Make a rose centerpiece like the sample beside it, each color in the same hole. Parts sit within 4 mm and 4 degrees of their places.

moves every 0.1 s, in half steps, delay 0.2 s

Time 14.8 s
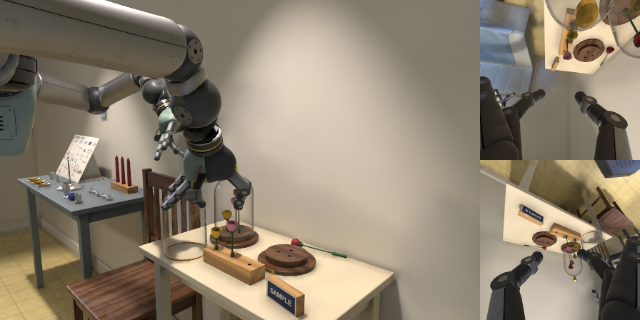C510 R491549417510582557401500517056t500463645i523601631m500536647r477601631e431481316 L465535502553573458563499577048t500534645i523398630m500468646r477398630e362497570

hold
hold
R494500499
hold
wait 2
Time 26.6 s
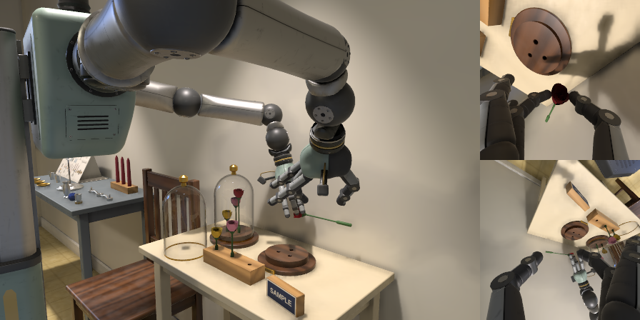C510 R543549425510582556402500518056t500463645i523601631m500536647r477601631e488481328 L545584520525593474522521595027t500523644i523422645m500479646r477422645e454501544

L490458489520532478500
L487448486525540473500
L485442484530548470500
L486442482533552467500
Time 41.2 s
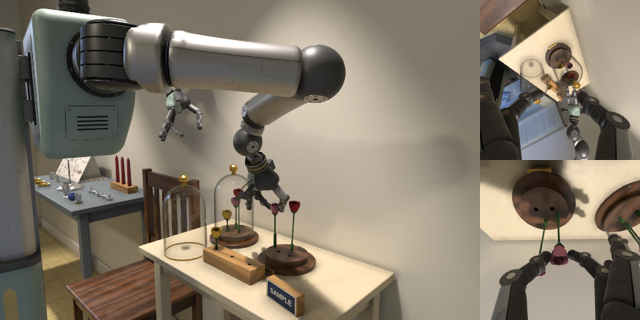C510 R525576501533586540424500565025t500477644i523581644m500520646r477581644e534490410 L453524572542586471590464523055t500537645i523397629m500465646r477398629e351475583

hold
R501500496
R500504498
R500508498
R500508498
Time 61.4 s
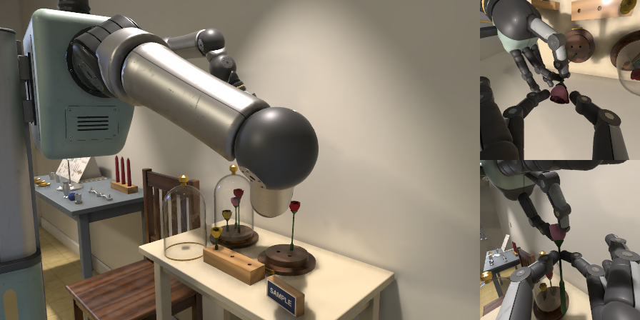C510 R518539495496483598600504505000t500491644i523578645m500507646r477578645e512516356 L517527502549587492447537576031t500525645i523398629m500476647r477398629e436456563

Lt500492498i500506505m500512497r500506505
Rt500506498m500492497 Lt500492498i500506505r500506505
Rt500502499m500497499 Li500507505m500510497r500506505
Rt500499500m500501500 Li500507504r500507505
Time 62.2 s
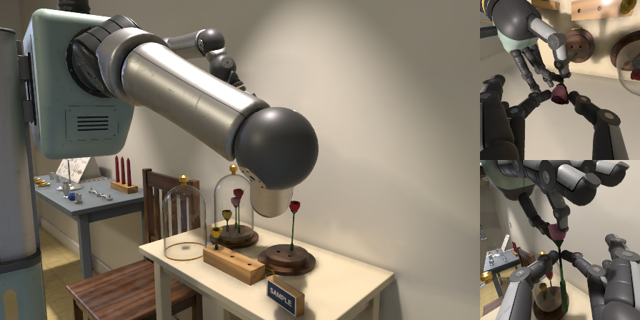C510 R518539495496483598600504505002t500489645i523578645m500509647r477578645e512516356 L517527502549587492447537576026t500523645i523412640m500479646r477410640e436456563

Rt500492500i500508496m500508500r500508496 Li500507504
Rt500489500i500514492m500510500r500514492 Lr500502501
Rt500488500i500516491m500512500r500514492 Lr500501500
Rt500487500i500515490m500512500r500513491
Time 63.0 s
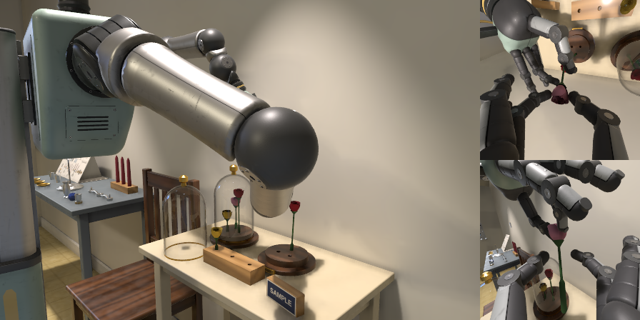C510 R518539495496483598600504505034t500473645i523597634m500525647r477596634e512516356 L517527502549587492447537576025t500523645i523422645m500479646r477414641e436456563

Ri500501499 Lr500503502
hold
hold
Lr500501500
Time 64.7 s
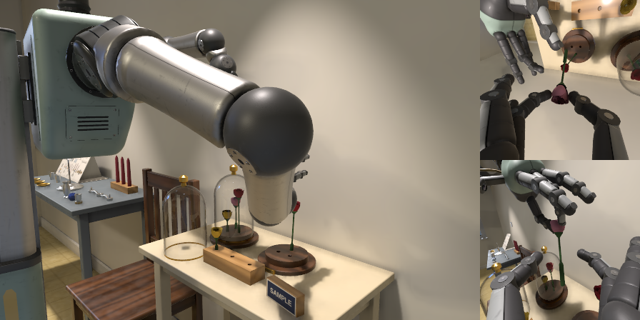C510 R519541482496483598600504505055t500463645i523603629m500536647r477603629e508509348 L517527501549587492447537576025t500523645i523422645m500479646r477422645e436456563

R523494458486492433500
R522492462485490428500
R522490460485490426500
R522492460485492428500
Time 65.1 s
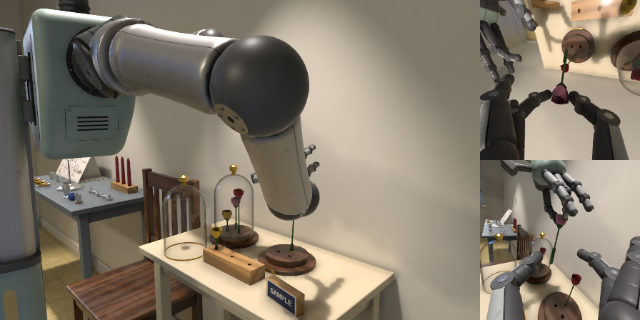C510 R522541471488492599596473510055t500463645i523603629m500536647r477603629e505497341 L517527501549587492447537576025t500523645i523422645m500479646r477422645e436456564

R522494462485492428500
R521494464485490428500
R521496464485490428500
R521498464485492426500
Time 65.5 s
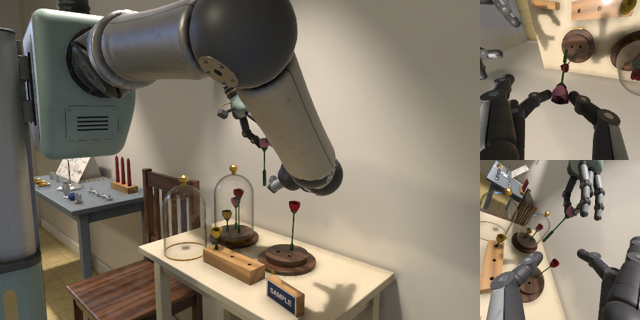C510 R528541462483513598567429521055t500463645i523603629m500536647r477603629e501485336 L517527501549587492447537576025t500523645i523422645m500479646r477422645e436456564

R521500466485490428500 L498498500502502499500
R523502466486480431500 L502500499509512498500
R522502468485470435500 L509502496515524496500e510488486
R524504471486462439500 L515504496525536492500
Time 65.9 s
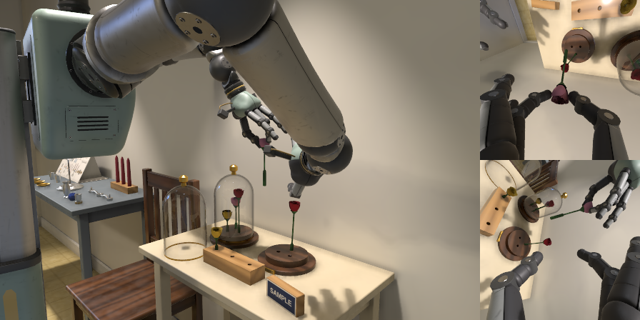C510 R533541453490534594513407535055t500463645i523603629m500536647r477603629e496476333 L517527501549587492448536577025t500523645i523422645m500479646r477422645e436456563

R526506471486456441500 L520506495533544490500
R523506473485454443500 L520510493535548490500
R521506472485454445500 L518516494533548490500
R521508474483454442500 L515536496527538492500
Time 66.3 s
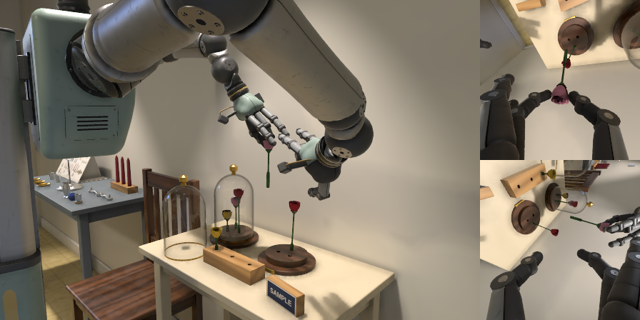C510 R538542446487547587466415541055t500463645i523603629m500536647r477603629e497475333 L520528501551586495466526591025t500523645i523422645m500479646r477422645e438454560

R520508476483454442500 L514558495518526494500
R520510476485454443500 L509578496509514496500e522542495
R521512474485452443500 L500590498e521550497
R518512476484456447500 L498590500e519556498
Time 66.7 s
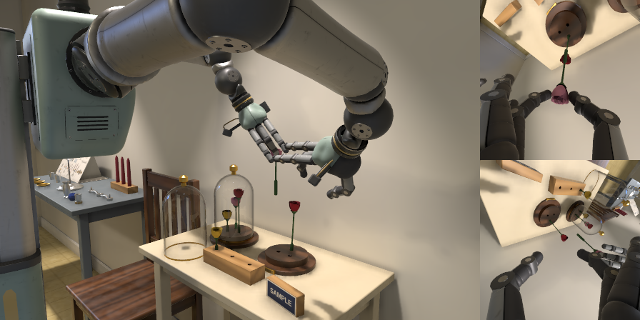C510 R544545439483566573419449527055t500463645i523603629m500536647r477603629e500479336 L525536499555583497499504600025t500523645i523422645m500479646r477422645e442457557

R516510477486460449500 L496590499e517558498
R510508484489468460500 L498586500e515556496
R505504489492478473500 L498584500
R501500496497490487500 L498568500
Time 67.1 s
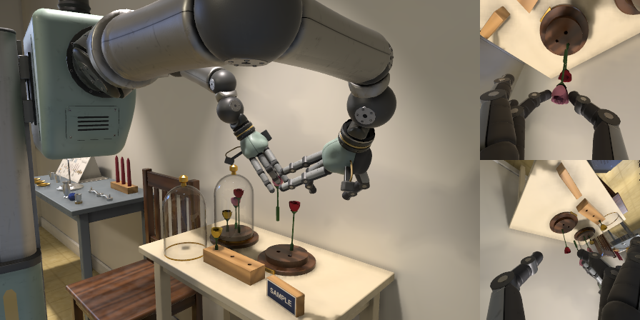C510 R549548434489578562401483504055t500463645i523603629m500536647r477603629e503481337 L526554499556583497502502600025t500523645i523422645m500479646r477422645e446468557

R498498500499498496500 L498552500498500500500
L498526501
hold
hold
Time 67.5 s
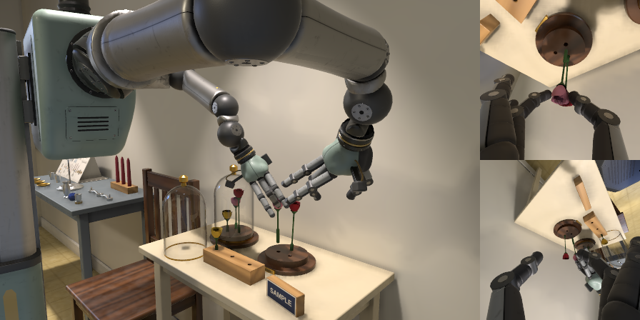C510 R551549432495582557400500490055t500463645i523603629m500536647r477603629e503481337 L527572499556583497501502600025t500523645i523422645m500479646r477422645e448479556

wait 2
L498498500
hold
L499496498
hold
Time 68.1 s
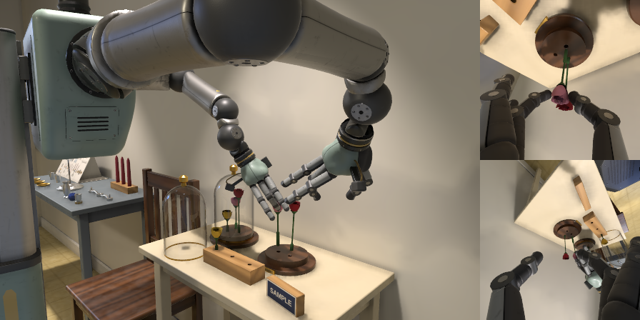C510 R551549432494582557400500491055t500463645i523603629m500536647r477603629e503481337 L527574499556583497501503600025t500523645i523422645m500479646r477422645e448479557

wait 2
L497500503
L499504506498500501500
L501508506496500501500
L501508504494500501500
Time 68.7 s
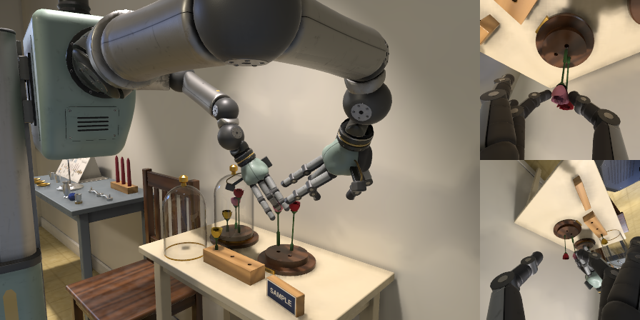C510 R551549432494582557400500491055t500463645i523603629m500536647r477603629e503481337 L527573499556583497501503600025t500523645i523422645m500479646r477422645e448479556

L501508506495500503500
L501506506495500503500
L499506504496500501500
L498508501
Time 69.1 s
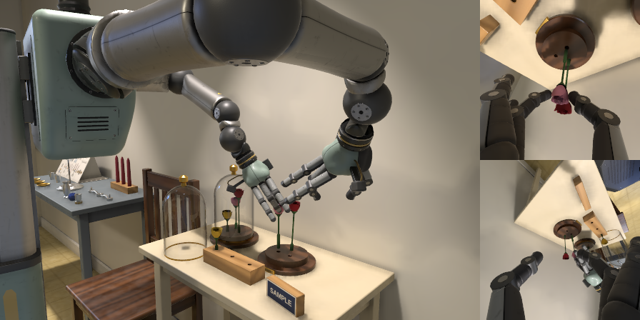C510 R551549432494582557400500491055t500463645i523603629m500536647r477603629e503481337 L527575500555583494501506600025t500523645i523422645m500479646r477422645e447481558

L498510501
L498510500
L498510500
L496510499
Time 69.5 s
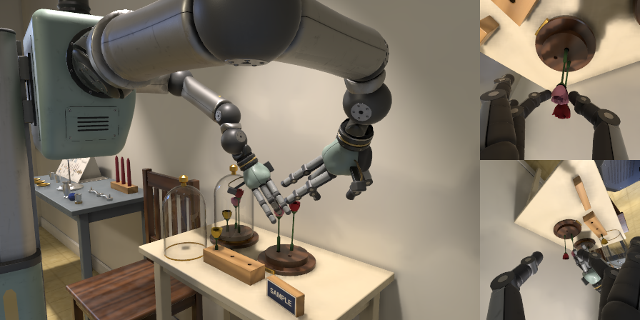C510 R551549432494582557400500491055t500463645i523603629m500536647r477603629e503481337 L528577500554584492501508600025t500523645i523422645m500479646r477422645e446483558

L496508501e503504497
L498508501e505502497
L498508500e505502495
L498510500e503510497
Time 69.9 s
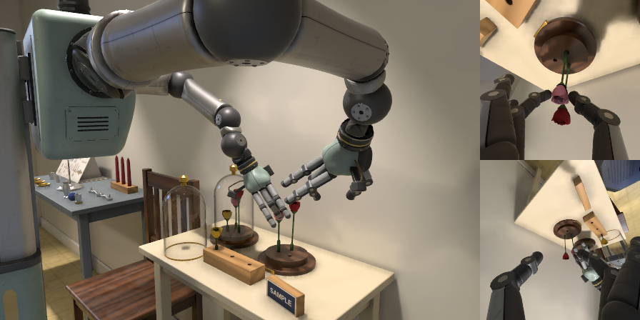C510 R551549432494582557400500491055t500463645i523603629m500536647r477603629e503482337 L528580500554584492501508600025t500523645i523422645m500479646r477422645e447484558

L498508501e502508500
hold
hold
L496498499
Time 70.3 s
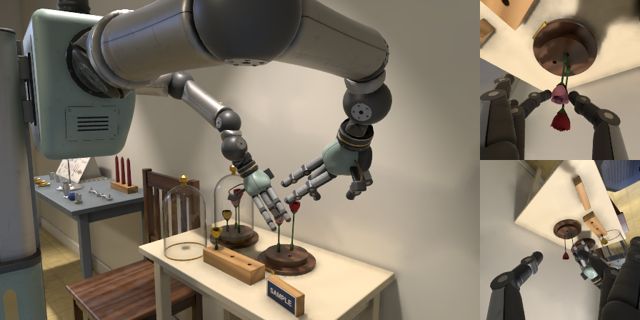C510 R551549432494582557400500491055t500463645i523603629m500536647r477603629e503481337 L528583500554584492501508600025t500523645i523422645m500479646r477422645e447486558

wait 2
L498502501t500495498m500507498
L498504501500502500500t500498500m500502500
L496504499t500501500m500499500
hold
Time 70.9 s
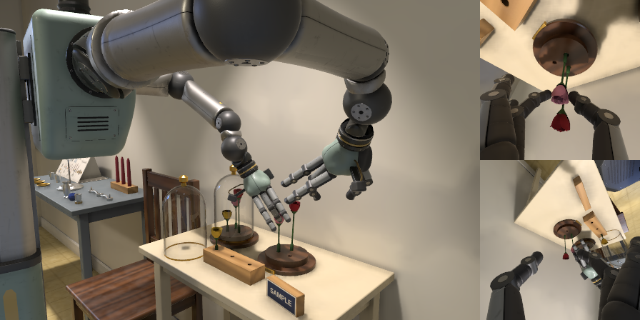C510 R551549432494582557400500491055t500463645i523603629m500536647r477603629e503481337 L528583500554584492501508600025t500523645i523422645m500479646r477422645e447486557

Lt500501500m500499500
L498498501t500501500
Lt500503500m500498500
Lt500508500i500492496m500493500r500492496
Lt500512500i500486492m500488500r500486492
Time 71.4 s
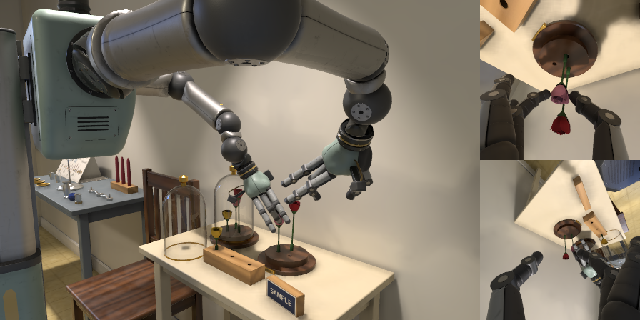C510 R551549432494582557400500491055t500463645i523603629m500536647r477603629e503481337 L528584500554584492502508600030t500524645i523422645m500477646r477422645e447486557

L498494500t500511500i500486492m500489500r500484491
L498478500i500487491r500485490
L498458501i500489491r500488491
L495438503504500499500i500490492r500492493
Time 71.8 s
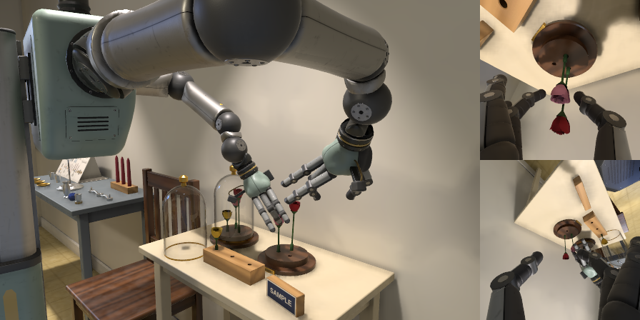C510 R551549432494582557400500491055t500463645i523603629m500536647r477603629e503481337 L528583501554584492502508600048t500533645i523411640m500468647r477411639e447486558

L495430503508498500500r500494495e504450493
L495436503510498500500e510452486
L497452503511498498500e510462484
L497476503
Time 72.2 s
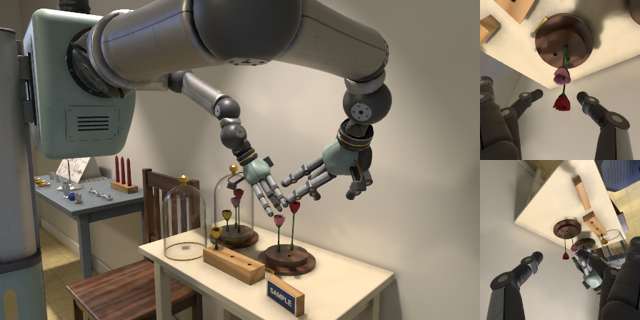C510 R551549432494582557400500491055t500463645i523603629m500536647r477603629e503481337 L528572501554584495502505600055t500537645i523399630m500465646r477399631e446478558

L498490501
hold
hold
hold
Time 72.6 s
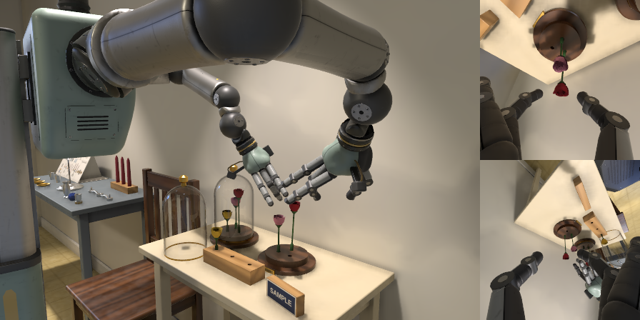C510 R551549432494582557400500491055t500463645i523603629m500536647r477603629e503481337 L527565501555584499501501600055t500537645i523398629m500465646r477397629e447473556

hold
L513506499t500497500m500503500
L529514501t500495500m500505500
L539522501
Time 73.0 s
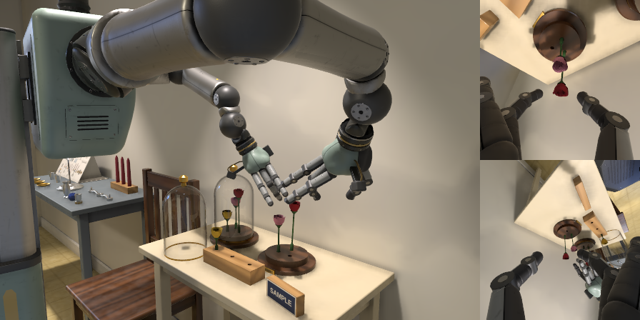C510 R551549432494582557400500491055t500463645i523603629m500536647r477603629e503481337 L527565501555584499501501600055t500537645i523398629m500465646r477397629e447473556

L543526502t500495500m500505500
L531526501t500495500m500505500
L518522500t500495500m500505500
L506512501t500495500m500505500
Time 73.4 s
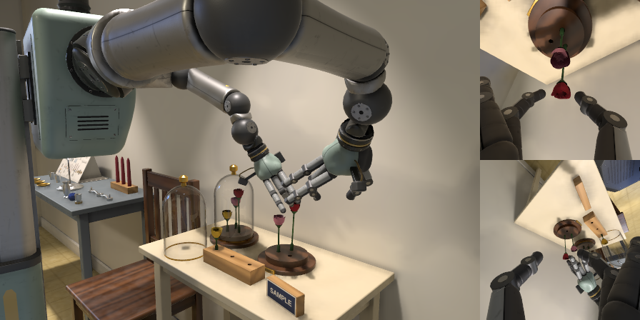C510 R551549432494582557400500491055t500463645i523603629m500536647r477603629e503481337 L537571502554584499501501600045t500533645i523398629m500470646r477397629e451477552

Lt500495500m500505500
Lt500495500m500505500
Lt500495500m500505500
Lt500499500m500501500
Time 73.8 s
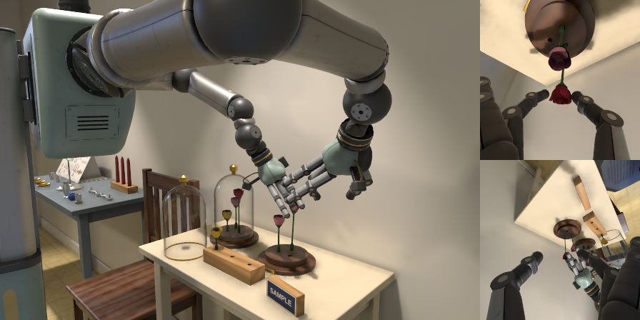C510 R551549432494582557400500491055t500463645i523603629m500536647r477603629e503481337 L538574502555584499501501600034t500527645i523398629m500475646r477397629e452480551

Lt500497499i500501501m500505499r500501501
Lt500495498i500506505m500508497r500505504
Lm500509497r500506505
Lt500494498i500506505m500509497r500506505
Li500506505r500506505
Lt500494499i500506505r500506505
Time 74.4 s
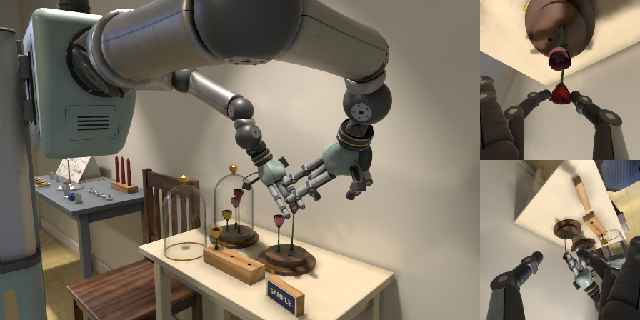C510 R551549432494582557400500491055t500463645i523603629m500536647r477603629e503481337 L538574502555584499501501600030t500525645i523402633m500478646r477401632e452480551

Li500507505m500509498r500507505
L498498501500502500500i500504503
L495498505498502500500
L492498506496502499500t500494498i500502501m500509497r500504502
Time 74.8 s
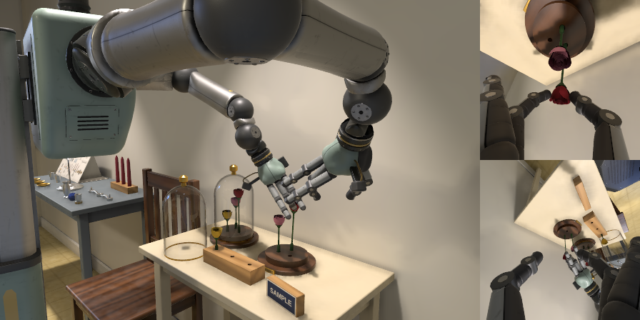C510 R551549432494582557400500491055t500463645i523603629m500536647r477603629e503481337 L538574502555584499501501600029t500524644i523407637m500478646r477406637e452480551

L492498506497500497500t500493498i500501501m500510497r500505503
L492498506497500497500r500505503
L492498506497500497500i500502501r500505503
R498498500 L493498504497500497500t500493498i500502501
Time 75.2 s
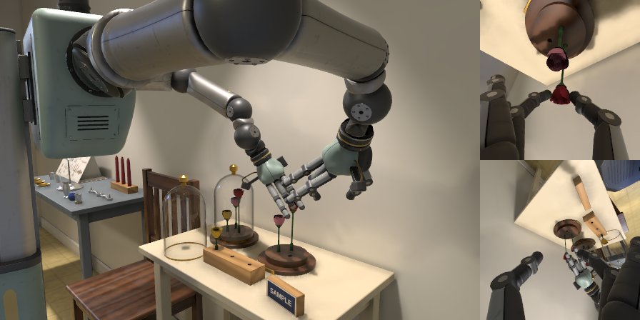C510 R551549432494582557400500491055t500463645i523603629m500536647r477603629e503481337 L538573503555583497502502600027t500524645i523411640m500479646r477413641e450480553

Lm500510497
L498498501i500503501
hold
Lt500493498i500504502
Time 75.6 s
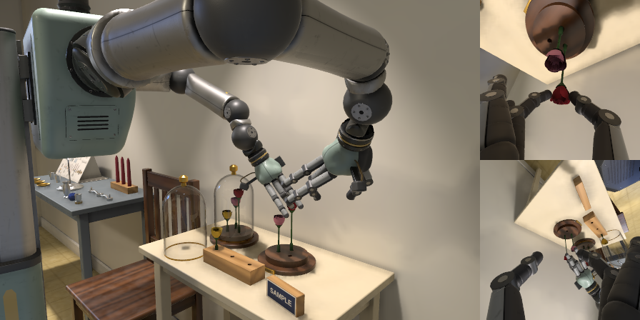C510 R551549432494582557400500491055t500463645i523603629m500536647r477603629e503481337 L537574504557582495502505600026t500524645i523413641m500479646r477417643e449481556

Lt500496499i500500501m500505499
L498500501t500501500i500498499m500499500
hold
Lt500501500i500498499m500499500
Lt500501500i500498498
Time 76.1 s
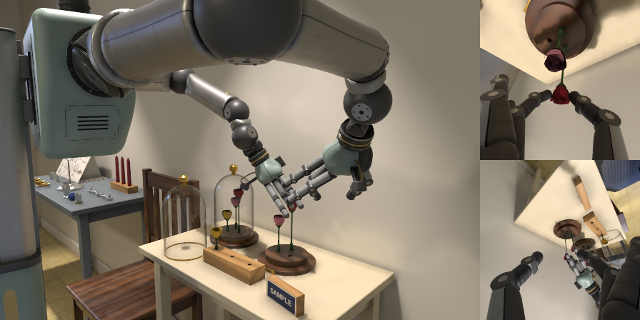C510 R551549432494582557400500491055t500463645i523603629m500536647r477603629e503481337 L537574504557582495502505600027t500524645i523414642m500479646r477418644e449481556

L496498499t500502500i500496497m500499500
Lt500506500i500495497m500495500r500499499
Lt500511500i500493495m500489500r500490493
Lt500512500i500485490m500488500r500488492
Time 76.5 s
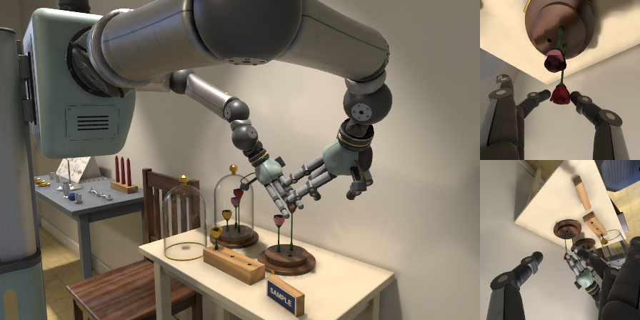C510 R551549432494582557400500491055t500463645i523603629m500536647r477603629e503481337 L537574504557582495502505600031t500526645i523417644m500477646r477418644e449481556

Lt500508500i500489492r500487491
L494488501i500490493r500488491
L489468502e498474501
L480444505i500490492r500494495
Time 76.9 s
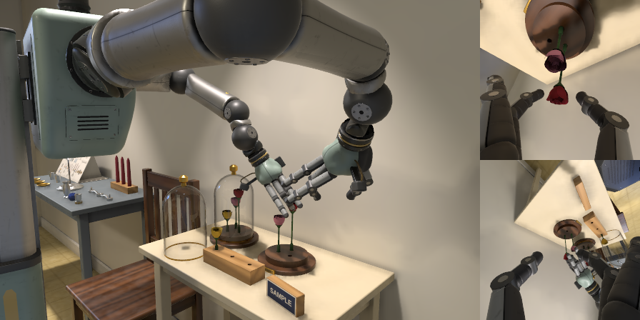C510 R551549432494582557400500491055t500463645i523603629m500536647r477603629e503481337 L537574504557582495502505600051t500535645i523408638m500467646r477408637e449481556

L467424510i500493494r500496497
L454416522504508501500i500496496
L439412539510518500500i500497497
L430412549513522499500i500496497e428434548
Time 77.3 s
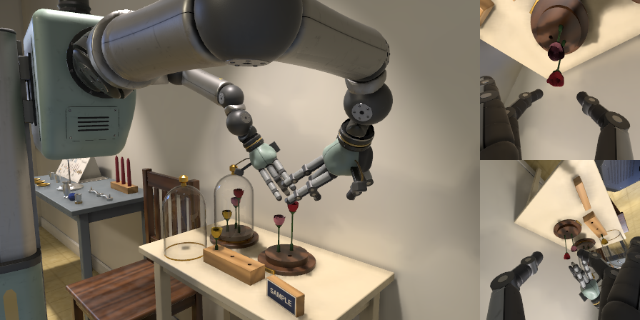C510 R551549432494582557400500491055t500463645i523603629m500536647r477603629e503481337 L533563504557582495502505600054t500537645i523401632m500465646r477399630e445473559

L426414552512522501500i500497498e419434546
L423418553512522501500i500496496e411444544
L422424557512522501500i500499499e401454544
L418428564512524501500i500498498e392462539
